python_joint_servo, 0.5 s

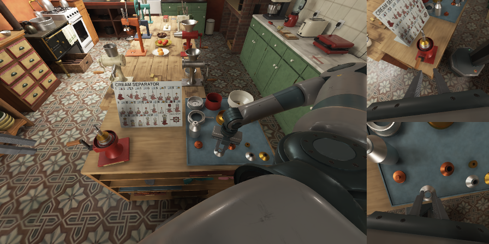R joints 70 79 -113 135 -125 64 -65, 321 -401 926, 0 0 -100, -77 -64 0, 27. L joints 100 56 -112 87 -55 61 114, 648 315 1132, 4 -50 -87, -100 -8 0, 36. Torso joints 883. Base. Head -32 50. Camera 119 -41 1603, 54 -33 -77, -53 -85 0
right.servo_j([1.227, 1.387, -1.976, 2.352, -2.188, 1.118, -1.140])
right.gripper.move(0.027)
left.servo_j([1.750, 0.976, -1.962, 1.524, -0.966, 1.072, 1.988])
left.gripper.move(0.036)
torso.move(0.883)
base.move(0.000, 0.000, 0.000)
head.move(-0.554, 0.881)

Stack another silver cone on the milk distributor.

right.servo_j([1.382, 1.060, -1.881, 2.357, -1.983, 1.311, -0.899])
right.gripper.move(0.000)
left.servo_j([1.752, 0.978, -1.962, 1.528, -0.967, 1.072, 1.990])
head.move(-0.553, 0.880)
